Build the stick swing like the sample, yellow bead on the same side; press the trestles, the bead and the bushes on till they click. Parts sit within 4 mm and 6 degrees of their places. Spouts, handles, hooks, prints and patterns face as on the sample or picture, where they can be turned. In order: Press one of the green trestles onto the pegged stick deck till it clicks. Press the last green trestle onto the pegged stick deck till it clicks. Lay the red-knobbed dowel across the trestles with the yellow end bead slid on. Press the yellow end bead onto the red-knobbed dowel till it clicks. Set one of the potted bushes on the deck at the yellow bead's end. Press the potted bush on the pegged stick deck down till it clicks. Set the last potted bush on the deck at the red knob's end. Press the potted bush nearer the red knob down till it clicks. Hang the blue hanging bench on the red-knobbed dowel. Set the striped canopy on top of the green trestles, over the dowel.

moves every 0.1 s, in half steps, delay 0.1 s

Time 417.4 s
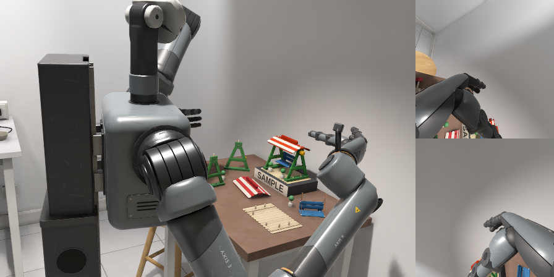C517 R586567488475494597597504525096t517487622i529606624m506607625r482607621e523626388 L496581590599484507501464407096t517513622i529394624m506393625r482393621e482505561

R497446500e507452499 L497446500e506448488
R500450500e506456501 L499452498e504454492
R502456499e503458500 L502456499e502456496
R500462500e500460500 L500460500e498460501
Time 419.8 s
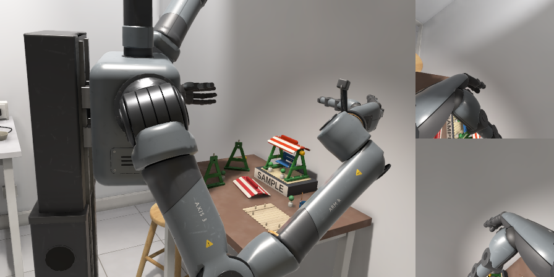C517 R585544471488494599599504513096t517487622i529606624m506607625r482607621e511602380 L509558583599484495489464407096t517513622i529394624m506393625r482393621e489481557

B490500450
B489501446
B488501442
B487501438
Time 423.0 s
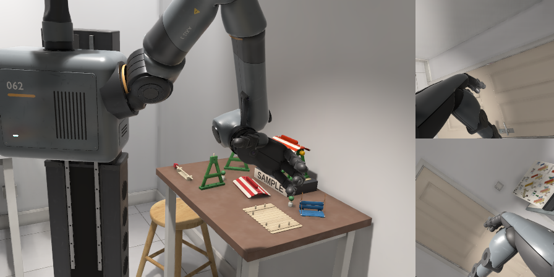C517 R402544356600494492492504400096t517487622i529606623m506607625r482607621e329602445 L528558407475484405411464529096t517513622i529394624m506393625r482393621e507481431

L501500502 B491502455
B492501459
R502500499 B493501464
B494501468
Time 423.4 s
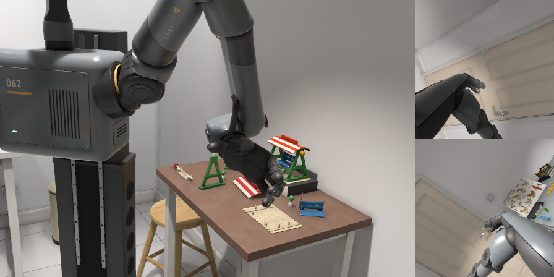C517 R385544363598494479479504402096t517487622i529606623m506607625r482607621e324602462 L517558397462484409416465541096t517513622i529394624m506393625r482393621e498481424

B495501472
B497501478
L501500502 B498501483
R503500498 L503500500 B498501488
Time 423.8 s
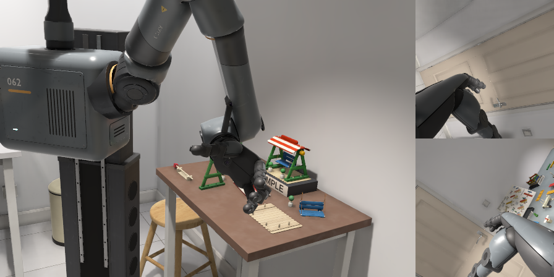C517 R376544368596494472472504404096t517487622i529606624m506607625r482607621e322602472 L510558393456484412419465547096t517513622i529394624m506393625r482393621e493481420

B499501492
B500501499
B500501504
R500500500 B499501510
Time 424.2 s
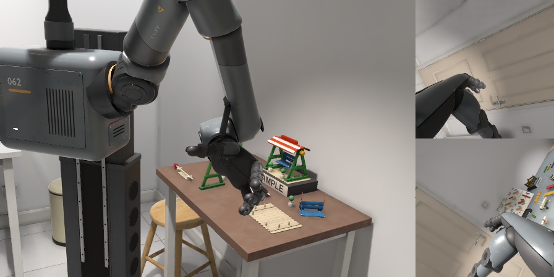C517 R375544368595494470471504405096t517487622i529606623m506607625r482607621e322602474 L509558392455484412420464548096t517513622i529394624m506393625r482393621e492481419

B498501517
B497501523
L502500503 B497501528
R503500500 B496501533
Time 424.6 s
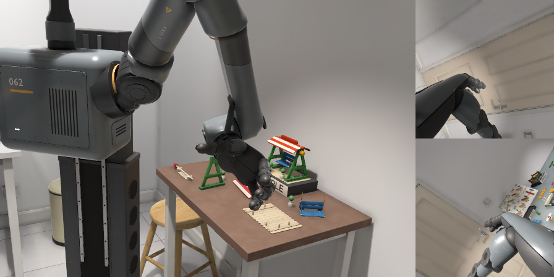C517 R381544367597494475475504403096t517487622i529606623m506607625r482607621e323602471 L514558397459484410418465544096t517513622i529394624m506393625r482393621e495481422

B495501537
B495501542
B494501548
L501500502 B494501553
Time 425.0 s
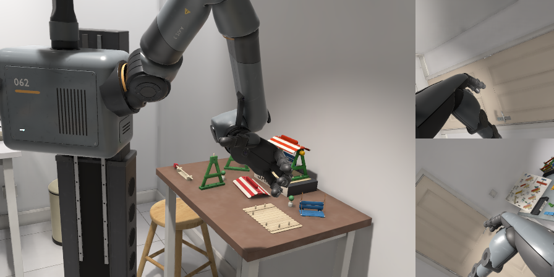C517 R396544366599494486486504401096t517487622i529606623m506607625r482607621e326602463 L524558410469484406413465535096t517513622i529394624m506393625r482393621e503481432

B493501557
R503500500 B492501562
B491501566
B491501571
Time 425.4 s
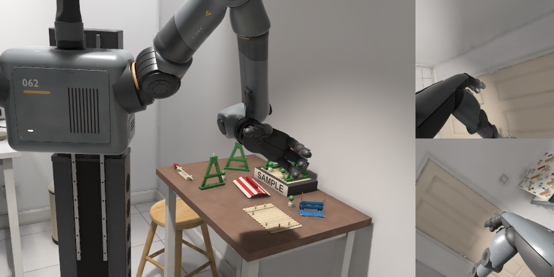C517 R418544366600494502502504400096t517487622i529606623m506607625r482607621e333602452 L537558431484484402409464520096t517513622i529394624m506393625r482393621e512481449

B490501575
L501500502 B489501577
B489501581
R500498503 B489501585
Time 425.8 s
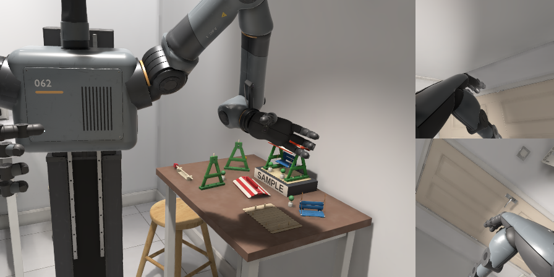C517 R445544373597494523523504403096t517487622i529606623m506607625r482607621e344602439 L549558461505484401407464501096t517513622i529394623m506393625r482393621e520481472

B489501586
B489501589
B488501591
B488501592
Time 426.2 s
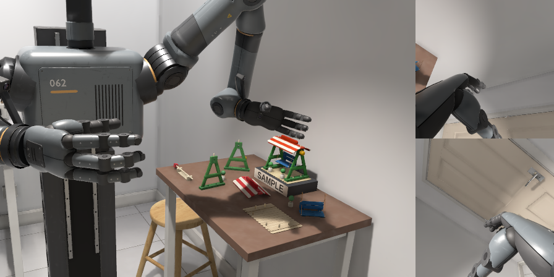C517 R474544387589494545546504411096t517487622i529606623m506607625r482607621e360602427 L554558497528484405409464478096t517513622i529394623m506393625r482393621e523481501

B488501593
B488501594
L498500501 B488501594
B488501596
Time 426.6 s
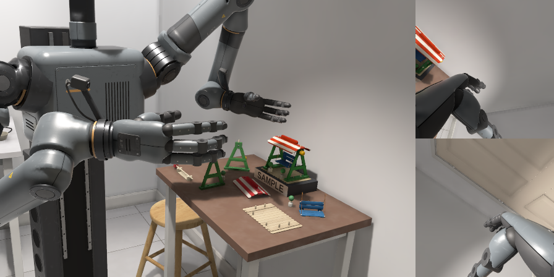C517 R500544409575494566567504425096t517487622i529606623m506607625r482607621e379602419 L549558536551484416417464456096t517513622i529394624m506393625r482393621e519481532

B488500596
B489500594
B489500593
B489500591
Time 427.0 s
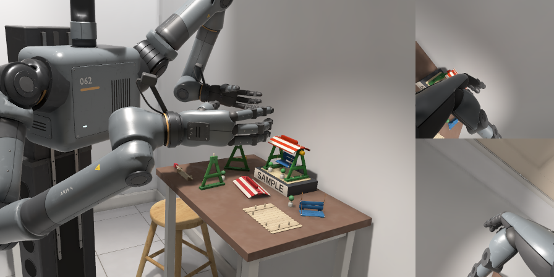C517 R521544439554494584584504446096t517487622i529606623m506607625r482607621e402602416 L534558574572484432432464436096t517513622i529394623m506393625r482393621e506481562

B489501589
B489501588
B489501586
B489501585
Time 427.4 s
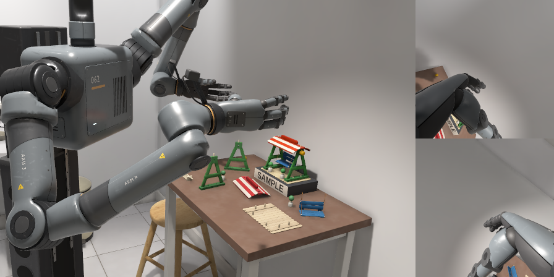C517 R532544470532494594595504468096t517487622i529606623m506607625r482607621e422602419 L512558604586484452450464421096t517513622i529394623m506393625r482393621e488481585

B489501583
B490501579
B491501576
L502498499 B491501572
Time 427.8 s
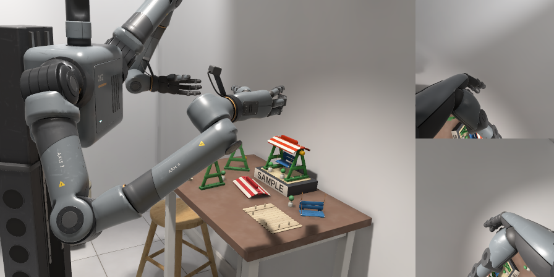C517 R535544500510494599599504490096t517487622i529606623m506607625r482607621e440602426 L486558626595484472468464412096t517513622i529394623m506393625r482393621e466481603

B491501567
R500500497 B491501563
B491501559
B492501554
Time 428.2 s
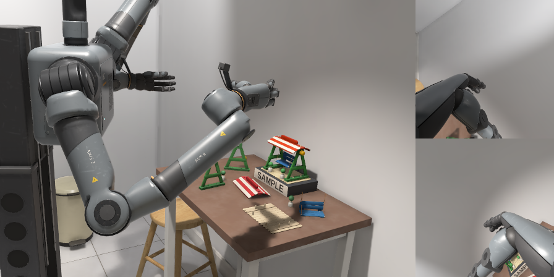C517 R533544524492494600600504508096t517487622i529606623m506607625r482607621e453602434 L462558640598484490485464408096t517513622i529394623m506393625r482393621e445481613

L502500499 B493501550
B493501544
B494502537
B495502532
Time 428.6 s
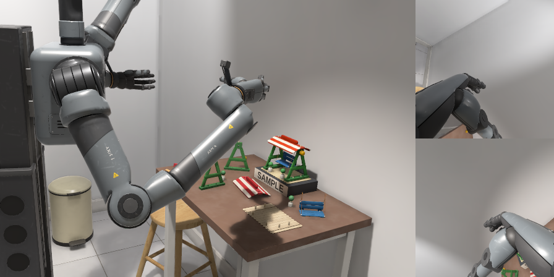C517 R529544542479494598598504522096t517487622i529606623m506607625r482607621e462602442 L442558646599484504498464407096t517513622i529394623m506393625r482393621e429481618

R500500497 B496502527
L502500499 B496502522
B497502516
R500500497 L502500499 B498502510
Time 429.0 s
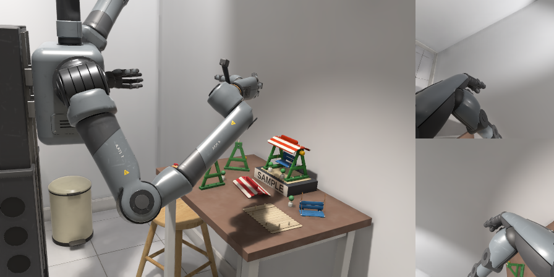C517 R525544551471494596596504529096t517487622i529606623m506607625r482607621e467602447 L431558649598484511505464407096t517513622i529394623m506393625r482393621e419481620

B499502504
hold
hold
B500500500
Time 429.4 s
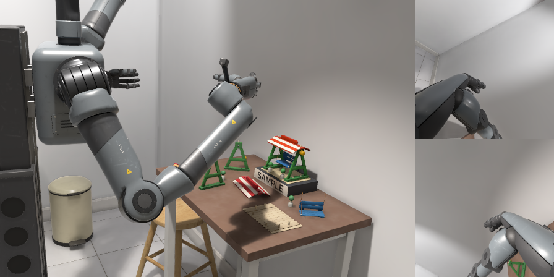C517 R525544553470494595595504530096t517487622i529606623m506607625r482607621e468602449 L429558649598484513506464407096t517513622i529394624m506393625r482393621e416481620

L497500500
L494500502500500503500
L492502503502500506500
L488502504503498508500
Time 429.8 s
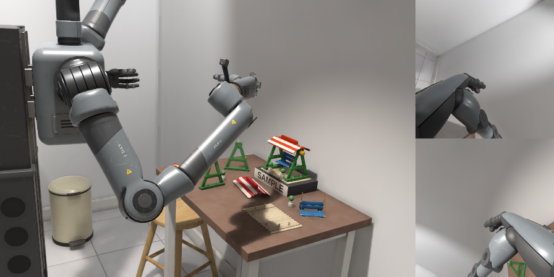C517 R524544553470494595595504530096t517487622i529606623m506607625r482607621e468602449 L428558650598486513507465407096t517513622i529394623m506393625r482393621e416481620

L484502505502498509500
L479502506502498512500e522506498
L476502509504498515500e527510499
L475502510504498517500e526510497
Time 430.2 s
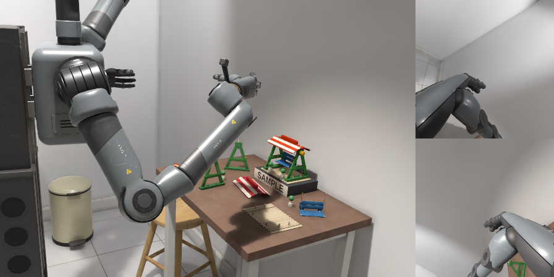C517 R524544553470494595595504530096t517487622i529606623m506607625r482607621e468601449 L424559651599493514511467406096t517513622i529394623m506393625r482393621e419482620

L470500511503498520500e527510496
L465498510505498522500e530514496
L463496511506498523500e533518497
L463494511506498526500e537520496
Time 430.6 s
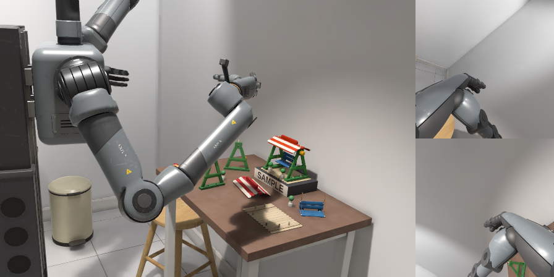C517 R524544553470494595595504530096t517487622i529606623m506607625r482607621e467601449 L417560653598508515517472405096t517513622i529394623m506393625r482393621e425484619

L460490511506498531500e539522494
L459488512508500532500e540526496
L460484511508500532500e543532496
L460478511507500535500e547534495
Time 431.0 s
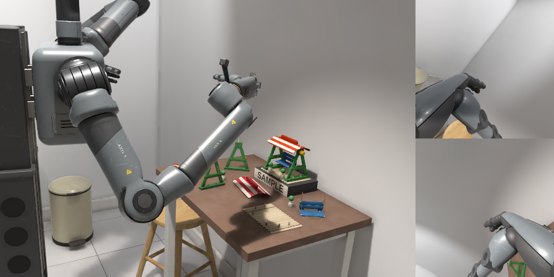C517 R524544553470494595595504530096t517487622i529606623m506607625r482607621e468602449 L408558656594530517523482404096t517513622i529394623m506393625r482393621e434489618

L463474511507500538500e549540494
L467470511506500539500e548546493
L472466510507502541500e549552491
L479462509506504543500e547558491
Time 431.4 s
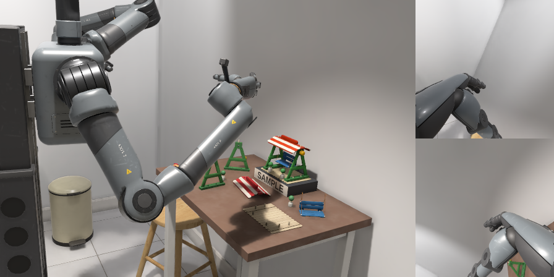C517 R524544553470494595595504530096t517487622i529606623m506607625r482607621e468601449 L400553658582554519526493404096t517513622i529394623m506393625r482393621e444498617

L483460508506504546500e547564488
L492458506506504546500e544570488
L502458506507506548500e542578485
L512458506504508550500e540588483
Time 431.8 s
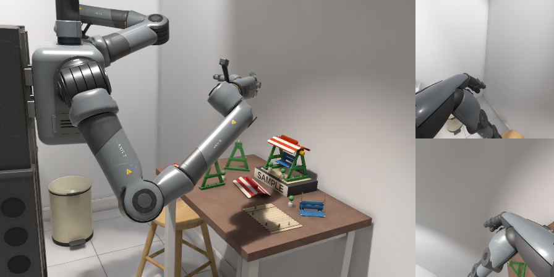C517 R524544553470494595595504530096t517487622i529606623m506607625r482607621e468601449 L396545660559579519523507403096t517513622i529394623m506393625r482393621e454512615

L521462504504510550500e532588482
L532464502503510552500e525596480
L541470500503510552500e520604477
L547478498501512553500e510602477
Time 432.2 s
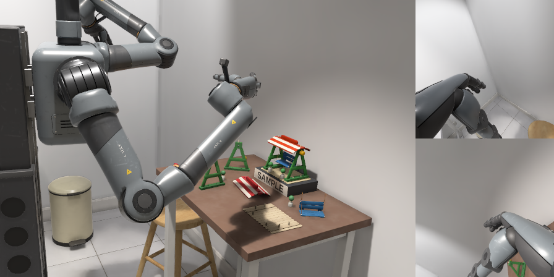C517 R524544553470494595595504530096t517487622i529606623m506607625r482607621e468602449 L400538661525595518512516402096t517513622i529394623m506393625r482393621e462532611

L549486497501512556500e501606476
L546492497501510556500e493606478
L542494498504508556500e481602482
L533496497506504556500e469600487
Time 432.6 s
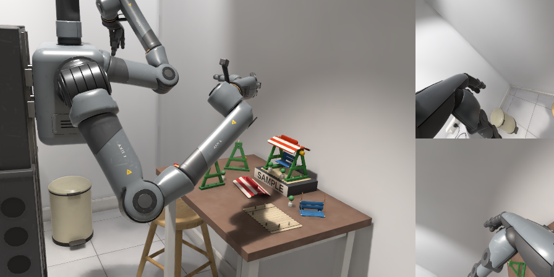C517 R525544553470494595595504530096t517487622i529606624m506607625r482607621e468602449 L409535660486597519497518402096t517513622i529394623m506393625r482393621e462555606

L526494497508502558500e458596495
L520492497510502561500e445592505
L516488498513500564500e435588511
L517488496514500566500e424582514
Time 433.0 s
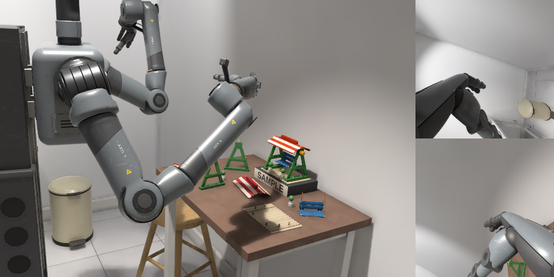C517 R525544553470494595595504530096t517487622i529606623m506607625r482607621e468602449 L413533660445580525486521403096t517513622i529394623m506393625r482393621e453576604

L525490496514502568500e416576513
L533496494513502571500e409572511
L541506490513504571500e403566506
L547518488512508572500e394560502
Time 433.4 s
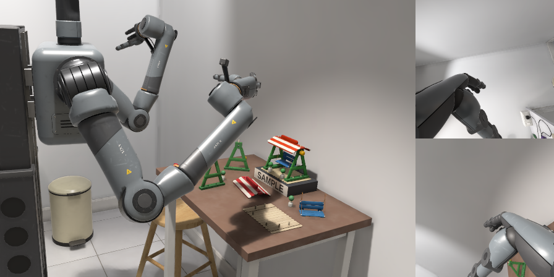C517 R524544553470494595595504530096t517487622i529606623m506607625r482607621e468602449 L418529659413538532474520406096t517513622i529394623m506393625r482393621e435593607

L553530486508510578500e386550501
L550538486502512583500e381538505
L546546487495514591500e371524511
L540546489488514604500e364504522
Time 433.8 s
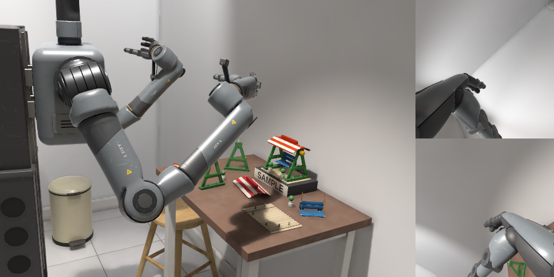C517 R525544553470494595595504530096t517487622i529606623m506607625r482607621e468602449 L429534656411482541458503409096t517513622i529394623m506393625r482393621e411605607

L537544491479512619500e361482534
L532540495476508624500e372462541
L530540496477506626500e384448544
L532544495479504624500e401438543
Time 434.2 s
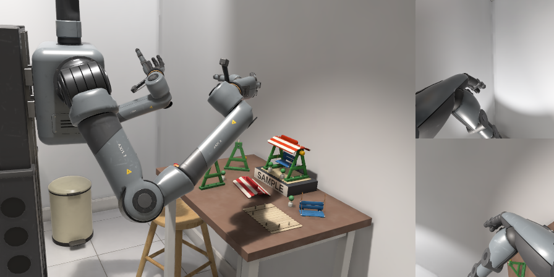C517 R524544553470494595595504530096t517487622i529606623m506607625r482607621e468601449 L439541655459427555470454416096t517513622i529394623m506393625r482393621e381602613

L535554495482504625500e416428539
L533570497480506629500e425420537
L525592503474506631500e436418535
L514608514465506620500e455424531
